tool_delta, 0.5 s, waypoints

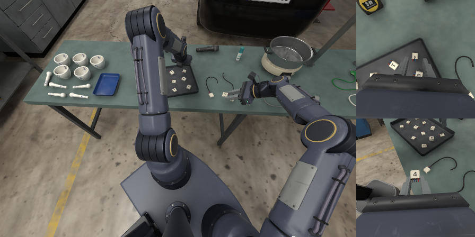R 263 605 458, -67 67 31, 39 -3 92, 24. L 35 639 723, 16 88 45, 94 0 -33, 37. Camera 716, 0 88 47, 100 0 0

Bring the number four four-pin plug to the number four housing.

R500501500500500500477 L484499558501500498500
